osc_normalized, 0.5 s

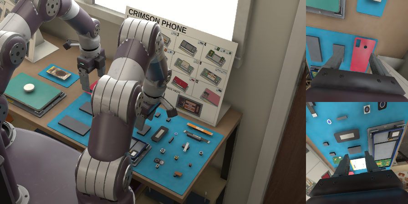R 462 -35 55, 1 22 -98, -100 3 0, 46. L 526 217 68, 0 0 -100, 100 -2 0, 78. Base. Camera -397 -586 1066, 63 38 -67, 52 -85 1

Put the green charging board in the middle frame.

[0.460, 0.113, -0.049, 0.302, -0.022, -0.025, 0.01, 0.000, 0.000, 0.000, 0.000, 0.000, 0.000, -0.66, 0.000, 0.000, 0.000]
